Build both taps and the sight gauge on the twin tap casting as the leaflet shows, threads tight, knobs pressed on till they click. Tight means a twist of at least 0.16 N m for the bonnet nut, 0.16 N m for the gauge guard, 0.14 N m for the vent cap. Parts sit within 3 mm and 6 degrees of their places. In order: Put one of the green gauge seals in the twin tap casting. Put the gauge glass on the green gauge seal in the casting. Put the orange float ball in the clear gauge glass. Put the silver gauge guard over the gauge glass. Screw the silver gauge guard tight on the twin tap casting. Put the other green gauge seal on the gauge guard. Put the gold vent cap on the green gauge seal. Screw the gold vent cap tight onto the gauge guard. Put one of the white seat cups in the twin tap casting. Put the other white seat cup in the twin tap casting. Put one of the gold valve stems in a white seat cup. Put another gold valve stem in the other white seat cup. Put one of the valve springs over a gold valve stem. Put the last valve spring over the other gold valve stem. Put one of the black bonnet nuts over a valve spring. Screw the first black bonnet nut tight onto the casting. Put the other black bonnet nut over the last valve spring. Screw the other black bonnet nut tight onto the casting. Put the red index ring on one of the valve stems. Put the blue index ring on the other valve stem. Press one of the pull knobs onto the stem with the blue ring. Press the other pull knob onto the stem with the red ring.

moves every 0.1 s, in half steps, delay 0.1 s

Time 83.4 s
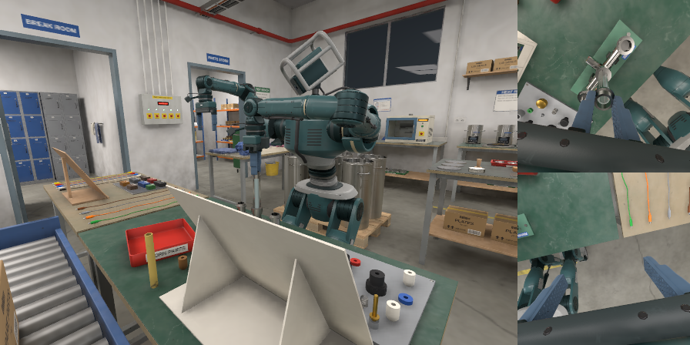C512 R439511554500600501428500569110e486461613 L500545458500600500534500594025e561493415

L500500500500512500500
hold
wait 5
L502502500
hold
hold
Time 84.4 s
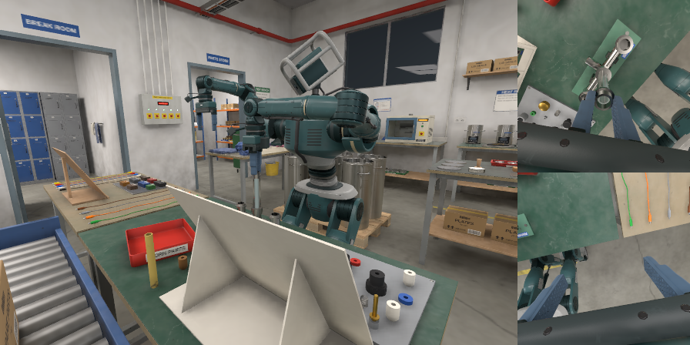C512 R439511554500600501428500569110e486461613 L500545458500600500538500592024e561494415

L502502500500502500510
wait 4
L500500500
hold
hold
hold
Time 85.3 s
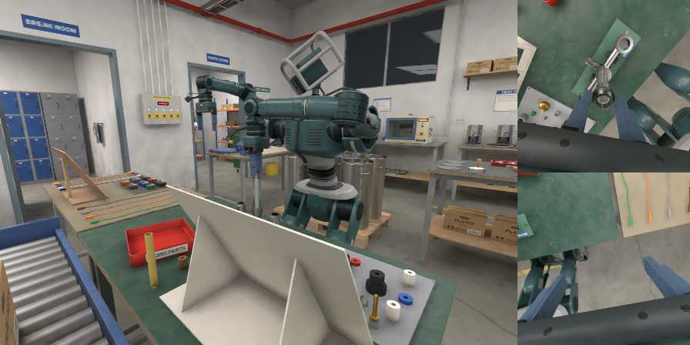C512 R439511554500600501428500569110e486461613 L500545458500600500539500592034e561494415

hold
L500478500500496500500
L502458498500488500500
L505446491500478500500
L507450481500468500497
L513470467500464500500
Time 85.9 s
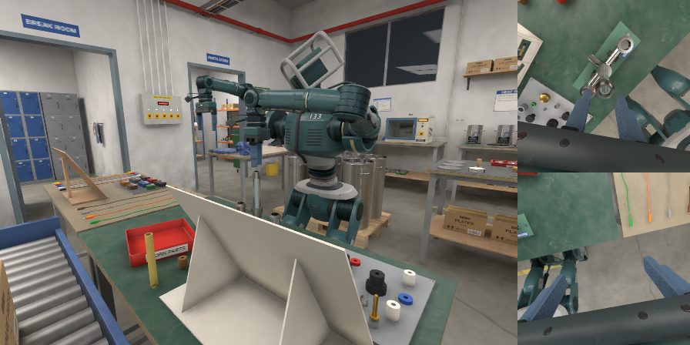C512 R439511554500600501428500569110e486461613 L500536457500600500528500596034e562490416

L519494456500462500500e536490484
L527522441500462498500
L531542428500464498500
L532560424500464500500
L532566426500464500500
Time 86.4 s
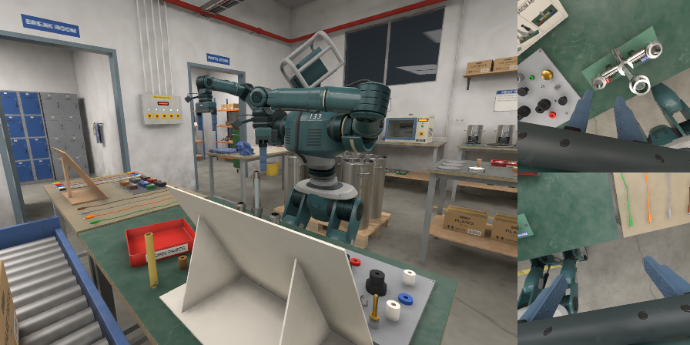C512 R439511554500600501428500569110e486461613 L507542441500600500492500600031e575492409

L533566428500462500500
L533566428500462500500
L533568428500464500500
L531566428500464500500
L530566426500464500500e545526491
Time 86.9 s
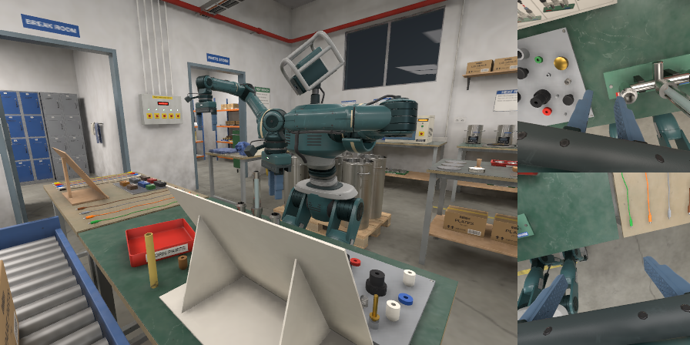C512 R439511554500600501428500569110e486461613 L516559422500600500459500591031e589501404

L532566426500464500500e539524494
L532568426500462500500e540524496
L533568428500462500500
L531564428498464500500
L531564428498464500500
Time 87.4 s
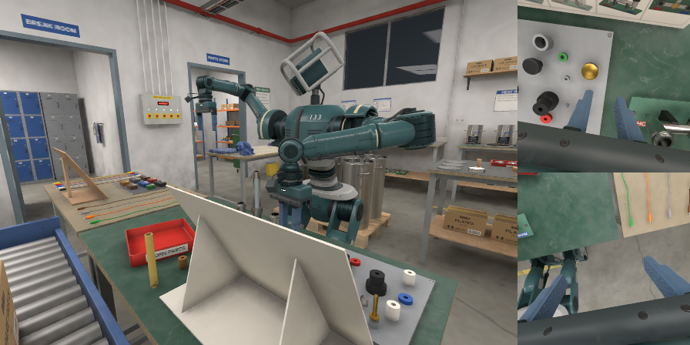C512 R439511554500600501428500569110e486462613 L524575405500600501434500575031e597507403

L531564430500462500500
L528558437500462500500
L524548447500464500500
L519540456498466500500
L513530469498474500500
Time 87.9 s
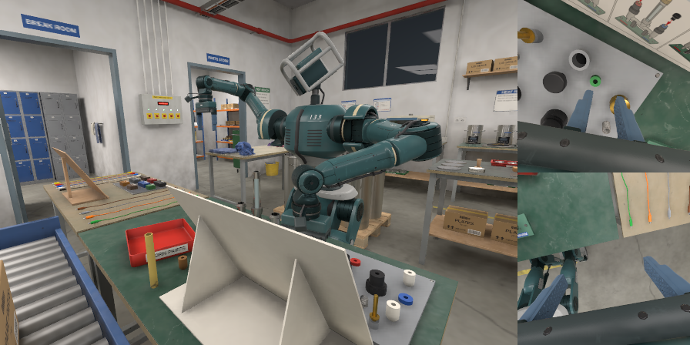C512 R439511554500600501428500569110e486462613 L531591388500600500411500546031e602514403

L509522480500484500500
L503514491
L500504498
hold
hold
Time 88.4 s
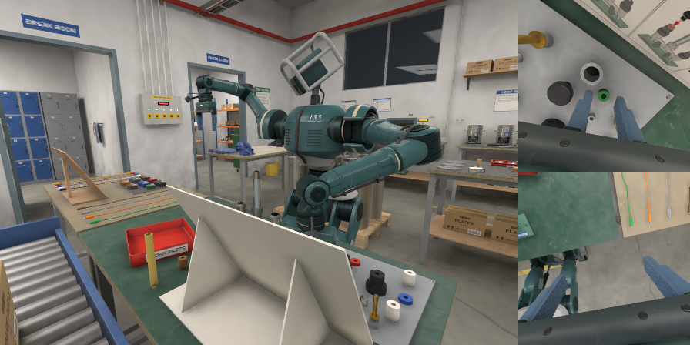C512 R439511554500600501428500569110e486462613 L532594385500600500408500540031e602516403

L500500500
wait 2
L500510500
L500520500
L500522500
L500516500
hold
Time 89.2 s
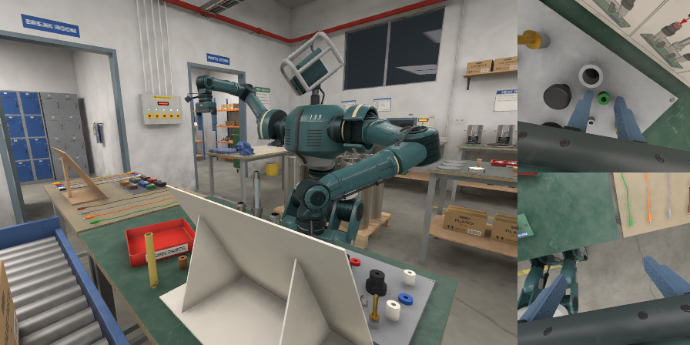C512 R439511554500600501428500569110e486462613 L532597385500600500408500540031e601518403

hold
L500500500500500500481
hold
hold
hold
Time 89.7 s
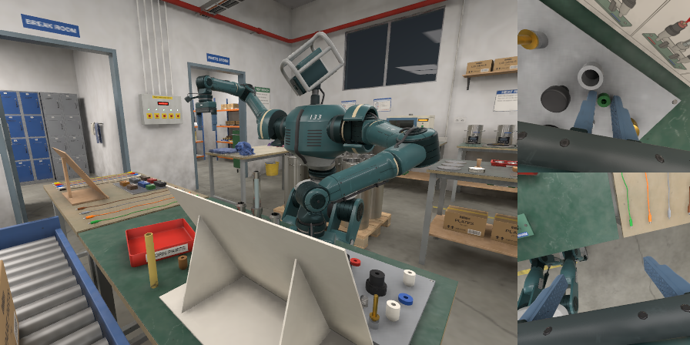C512 R439511554500600501428500569110e486462613 L533598385500600500408500540017e601518403

hold
hold
L498476502500504500497
L497450507500506500500
L491424518500508500500
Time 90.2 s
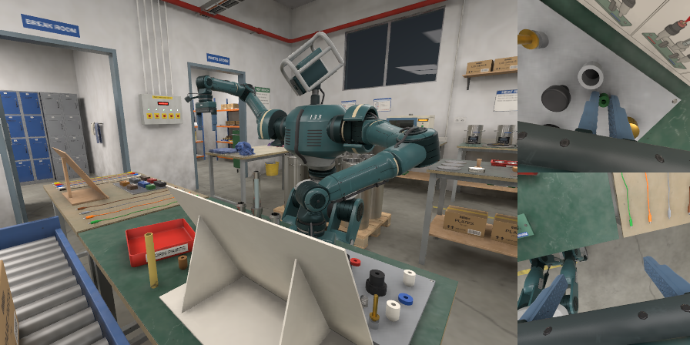C512 R439511554500600501428500569110e486462613 L532596385500600500409500541015e601517403

L485412533500510500500
L476410551500510500500e498458498
L471416568500510500500e488458500
L466428578500510500500
L463436583500508498500
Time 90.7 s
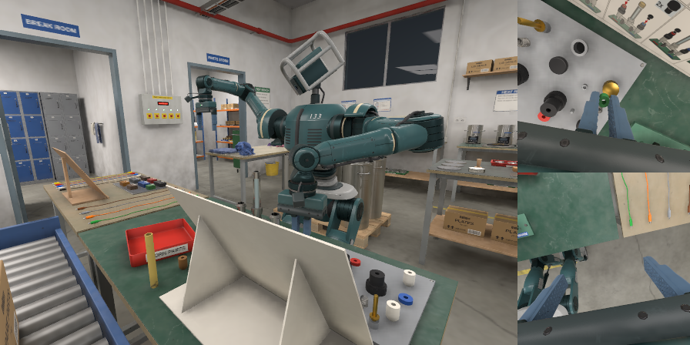C512 R439511554500600501428500569110e486461613 L528575396500600500412500548014e602507403

L462436587502508498500
L462440589502510500500
L460440590500510500500
L460440590500510500500
L460440590502510500500
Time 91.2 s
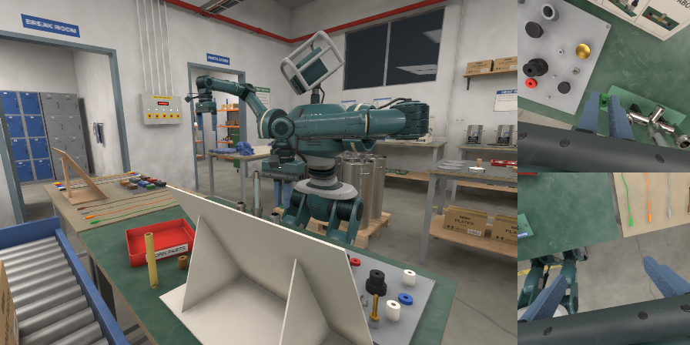C512 R439511554500600501428500569110e486461613 L518558418500600500417500555014e591501404

L462440589502510500500e442464518
L462440589500510500500e435458525
L462442587500510500500
L461448585502510500500
L463458581502510500500
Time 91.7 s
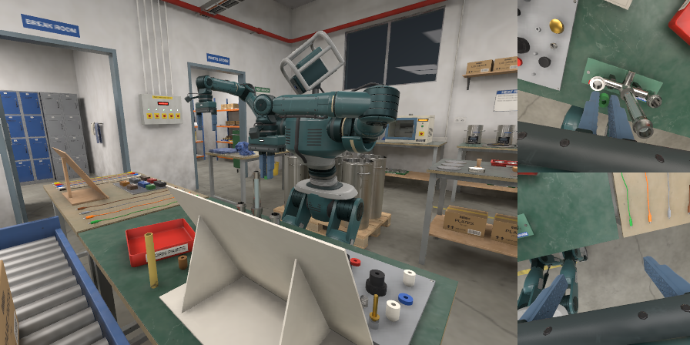C512 R439511554500600501428500569110e486461613 L507543441500600500422500563014e575491409

L469476568500508500500
L477494556500508500500
L485512535500506502500
L493520517500504502500
L497516505
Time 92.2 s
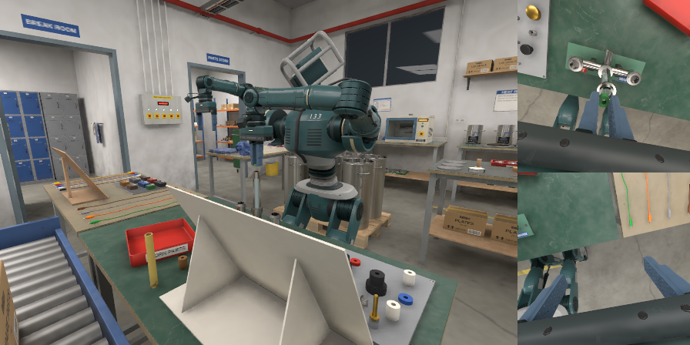C512 R439511555500600501428500569110e486461613 L500538458500600500427500568014e562488416

L498506502502502500500
L500502500
hold
hold
hold
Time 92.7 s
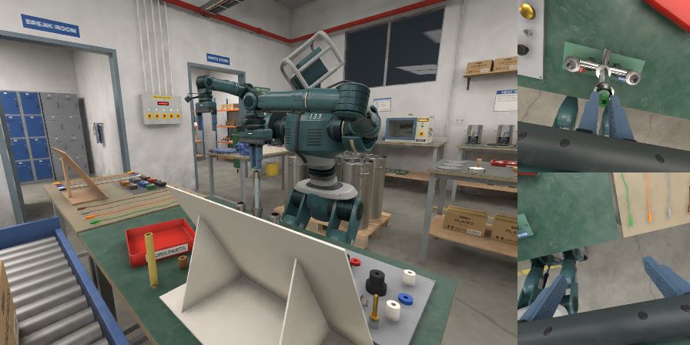C512 R439511554500600501428500569110e486461613 L500540458500600501428500569014e562489416

L500506500
L500510502
L500510500
L500508500500502500500
L498506498500514500500
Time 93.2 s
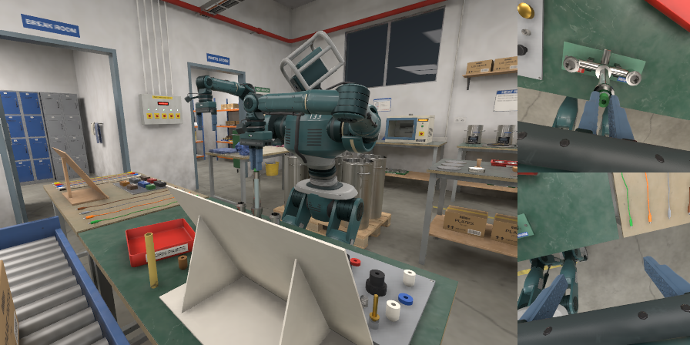C512 R439511554500600501428500569110e486461613 L500542458500600500428500569014e562490416

L498504498500530500500
L500502500498538500500
L500502500498538500500e500500500
L500502500500538500500
L500500500500536500500
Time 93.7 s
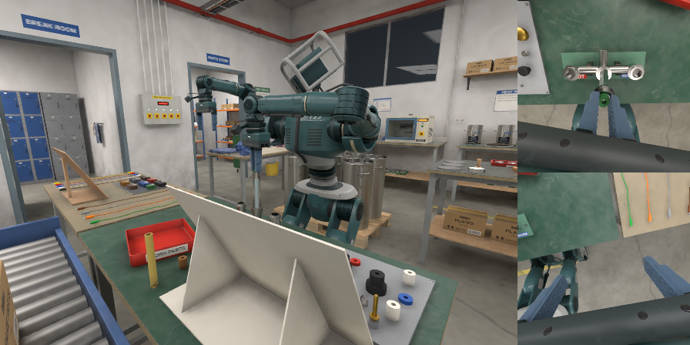C512 R439511554500600501428500569110e486461613 L500543458500600500449500586014e561491416

L500500500500524500500
hold
hold
L500500500500500500511
hold
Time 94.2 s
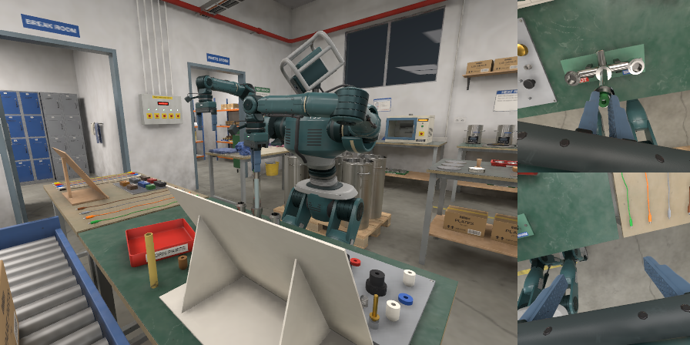C512 R439511554500600501428500569110e486461613 L500543458500600500462500593014e561492416

hold
hold
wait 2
L502478498500490500500
L503458495500480500523
L508452485500472500500
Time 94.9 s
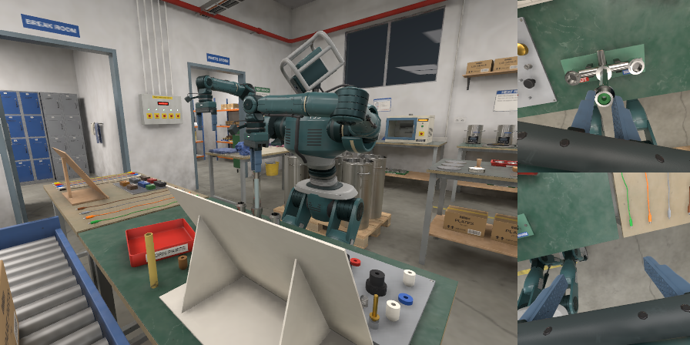C512 R439511554500600501428500569110e486461613 L500541458500600500460500592025e561491416

L512464472500470500500
L519492454500470500500
L527518441500470500500
L531544430500470500500
L532562424500470500500e558526470
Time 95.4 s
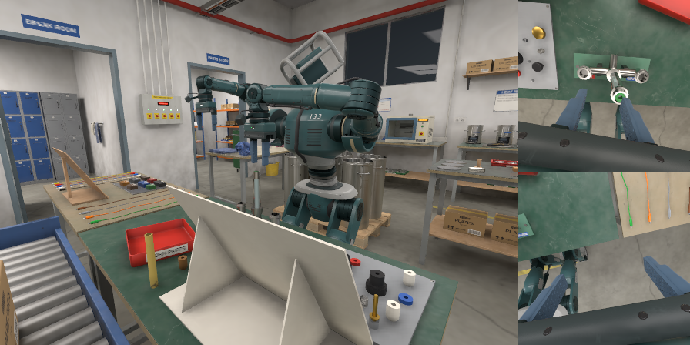C512 R439511554500600501428500569110e486461613 L504536449500600500438500578048e569489413

L534572423500470500500
L534572423500468500500
L534574423500468500500
L534574422500470500500
L534574423500470500500
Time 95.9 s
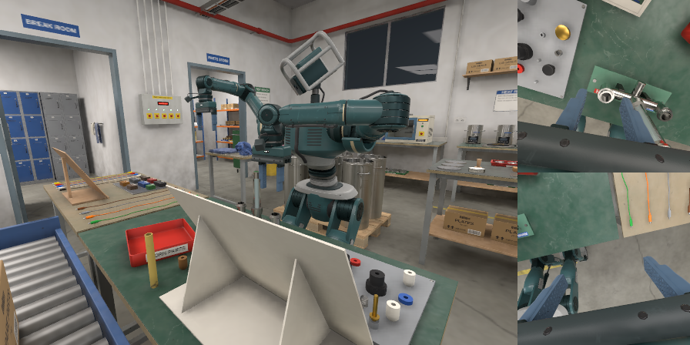C512 R439511554500600500428500569110e486461613 L512553429500600500418500558048e584498406

L532572426500470500500
L532574426500470500500
L532576426498468500500
L529574432498468500500
L525574441500470500500
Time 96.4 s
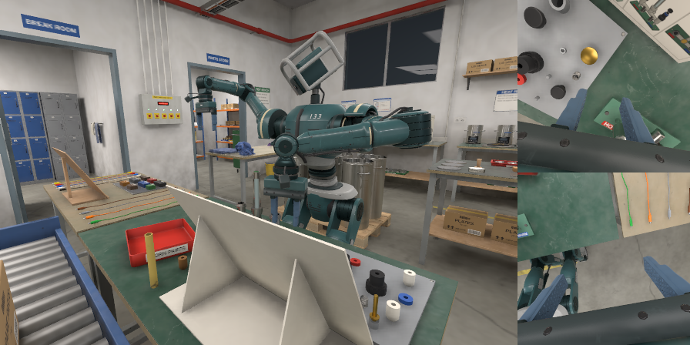C512 R439511554500600501428500569110e486461613 L521573410500600500406500533048e595507403

L519568456500470500500
L513560469500470500500e504520501
L508544485498478500500e496512501
L503532493498488500500
L500516498
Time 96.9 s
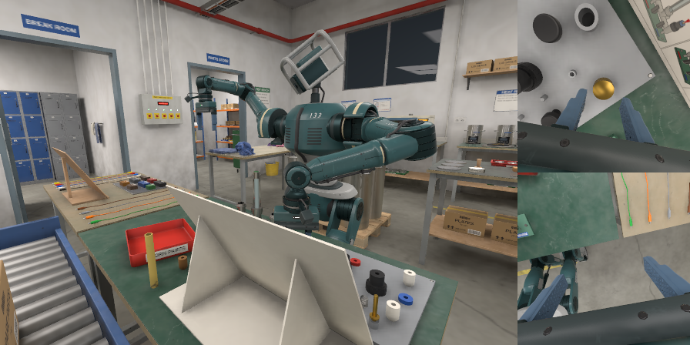C512 R439511554500600501428500569110e486461613 L526590399500600500400500508048e598514403

L500504498
L500500500500500500500
hold
hold
L500518500
L500534500
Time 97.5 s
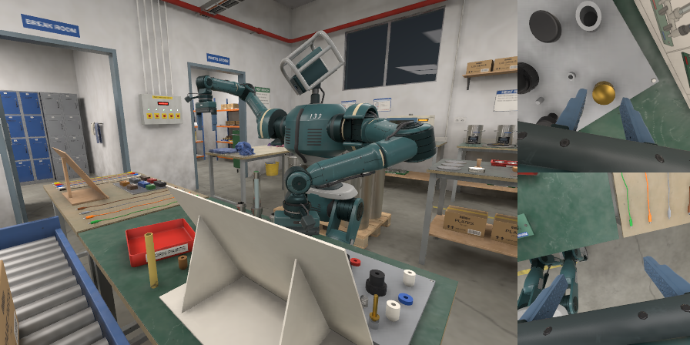C512 R439511554500600501428500569110e486461613 L526592399500600500400500506048e598515403

L500536500
L498522500
L500512500
hold
hold
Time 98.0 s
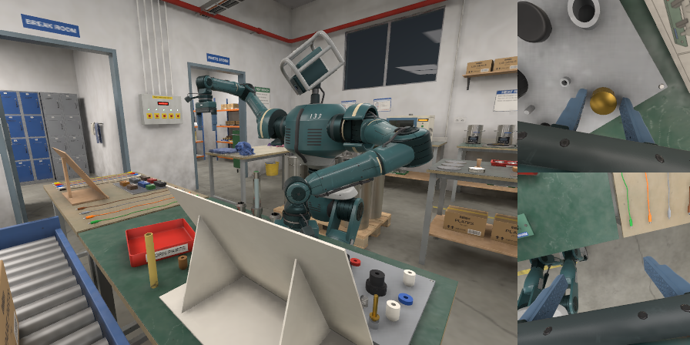C512 R439511554500600501428500569110e486461613 L526598399500600500400500507048e596517404

L500498500500500500474
hold
hold
L500500500
hold
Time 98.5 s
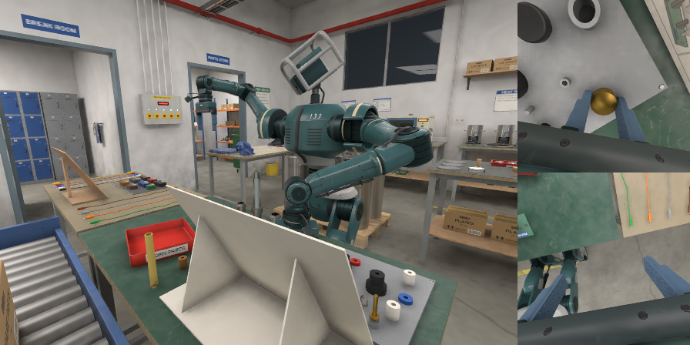C512 R439511554500600501428500569110e486461613 L526598399500600500400500507034e597517404

hold
L500476500500488500500
L498448502500476500500
L495418509500468500500
L491404520502464500500
L485396535502462500500
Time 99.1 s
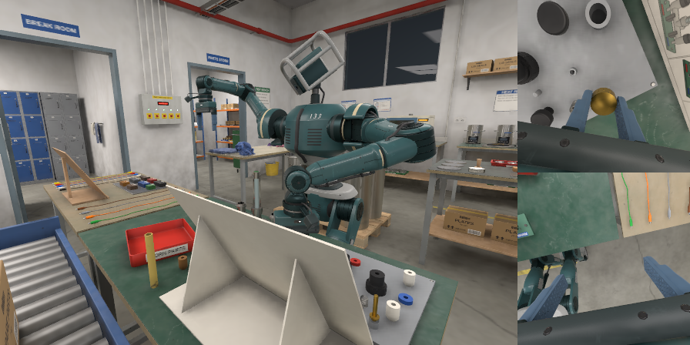C512 R439511554500600501428500569110e486461613 L526589400500600500400500492034e598514403

Re500500498 L479398548500462498500e486452500
L474408563500464498500
L468418574500464500500
L463428583502464500500
L462432587502464500500
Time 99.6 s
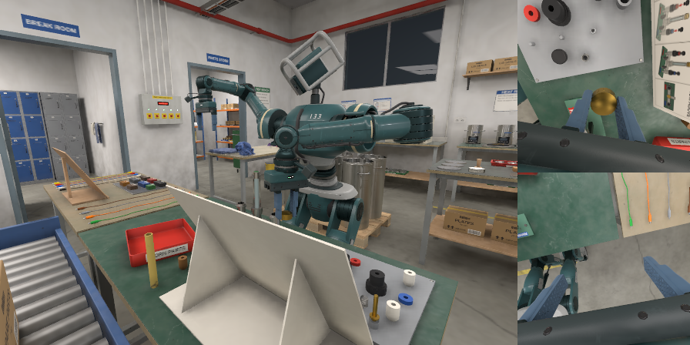C512 R439511554500600501428500569110e486461613 L519562415500600499410499457034e592501404

L462436589502464500500
L460434592500462500500
L460436590500462500500e435454525
L462436587500462500500
L462442587502462500500
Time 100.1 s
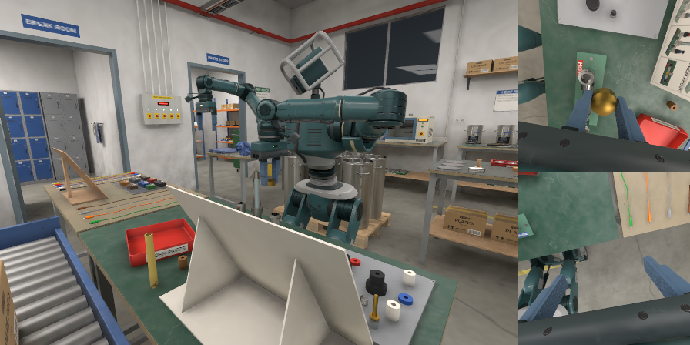C512 R439511554500600501428500569110e486461613 L509546436500600500427500432034e579493408

L465452583502464500500
L469472570500464500500
L475490557500464500500
L483508535500472500500
L493520517502484500500
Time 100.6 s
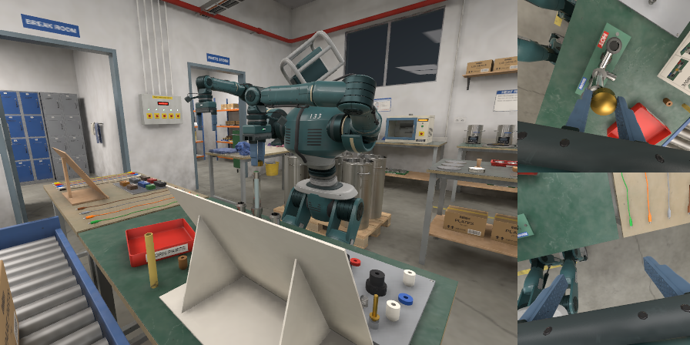C512 R439511554500600501428500569110e486461613 L501536456500600500453500412034e564485416

L497518507
L500508502500498500500
L500500500
hold
hold
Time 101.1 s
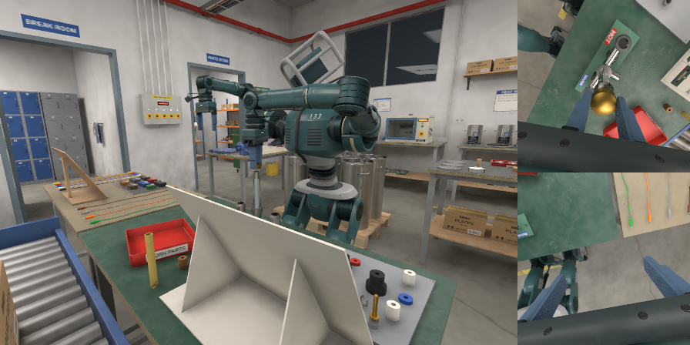C512 R439511554500600501428500569110e486461613 L500539458500600500460500408034e562486417

L500508500
L500518500
L500516500
L500508498500502500500
L502504500500516500500
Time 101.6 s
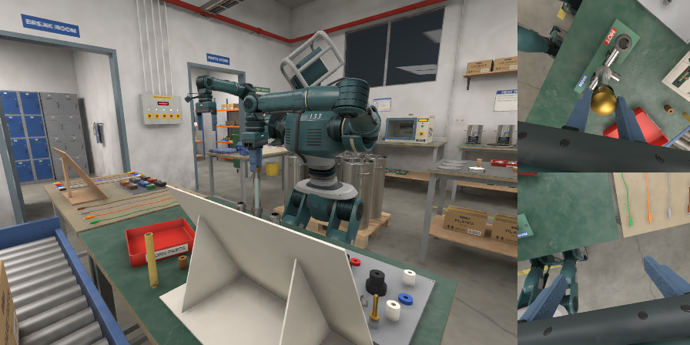C512 R439511554500600501428500569110e486461613 L500542458500600500460500408034e562487417

L502504500500530500500
L500504500500538502500
L498504500500540502500
L500504500500540500500
L500504500500538500500
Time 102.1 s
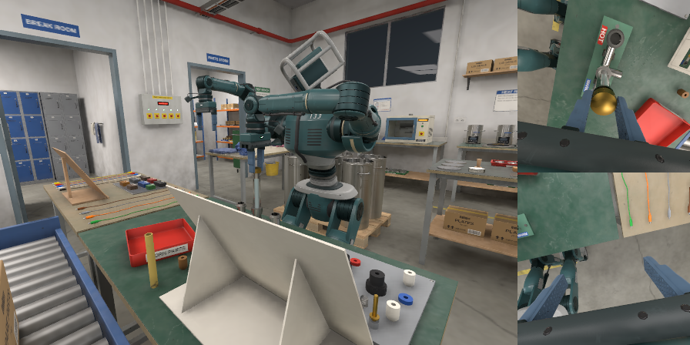C512 R439511554500600501428500569110e486461613 L500543458500600500435500424034e562489416

L500506500500524500500
L500506500500516500500e502498500
L500504500500542500500
L500504498500578500500
L500504498500600500500
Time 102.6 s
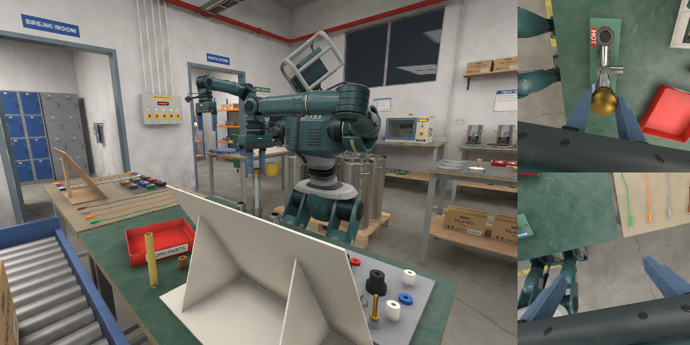C512 R439511554500600501428500569110e486461613 L500544458500600500410500457034e562491416

L500504498500604500500
L500504498500606500500
L500504498500606500500
L500504498500604502500e500508498
L500504498500604502500
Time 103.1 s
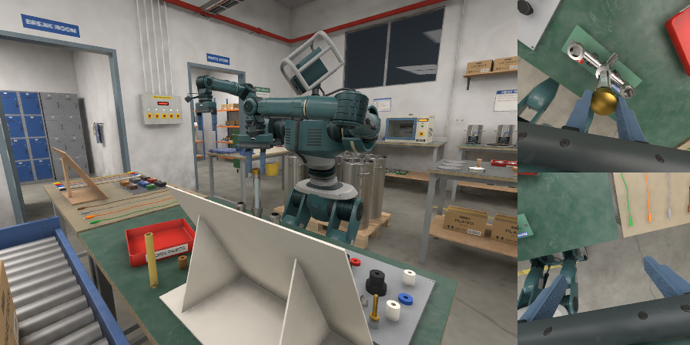C512 R439511555500600501428500569110e486461613 L500544458500600500412500547034e561494415

L500504498500606502500
L500504498500604502500
L500504498500604502500
L500502498500606502500
L500502498500604502500
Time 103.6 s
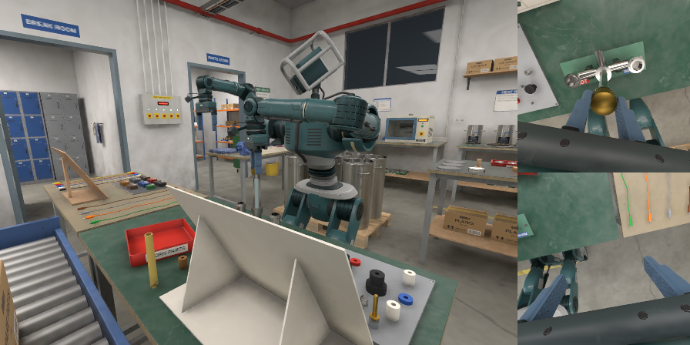C512 R439511555500600501428500569110e486461613 L500544458500600500477500597034e560497415

L500502498500598500500
L500502498500562500500
hold
L502502498500504500500
hold
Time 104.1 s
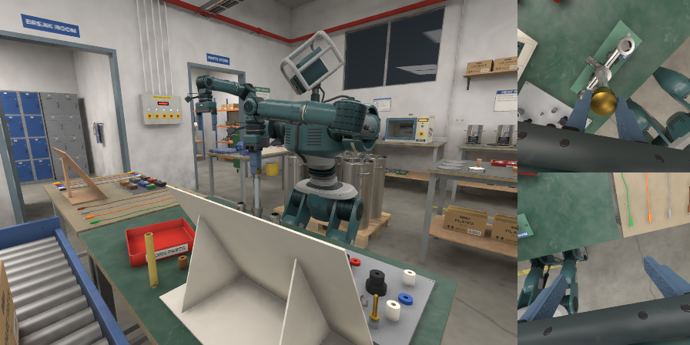C512 R439511554500600501428500569110e486461613 L500544458500600500533500594034e560499415

L500502498500500500510
L500502498500500500508
hold
hold
L500500500500492500500
L500500500500454500500
